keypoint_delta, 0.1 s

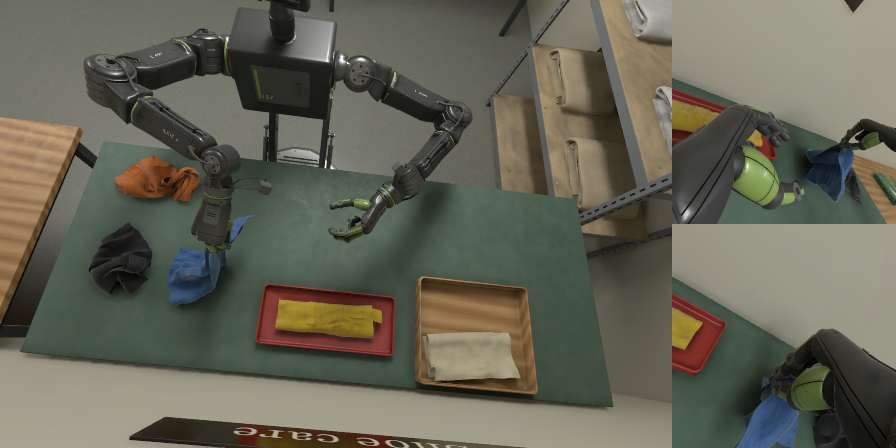R -215 791 220, -4 99 -15, -24 -16 -96, 0, tips 16 42 125, 24 48 125, 6 49 126, -10 43 56, -22 42 51. L 59 775 290, -97 25 1, 1 0 100, 52, tips 15 -13 124, 23 -80 125, 6 -80 125, -10 -41 66, -21 -39 59. Base. Camera 1005, 8 94 33, 100 -8 0

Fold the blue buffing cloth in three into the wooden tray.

R506469510500500495501499495t505540476i494482490m497479486r500500500l500500500 L500500500501500505500500496t500500500i500500500m500500500l500500499 B500500500
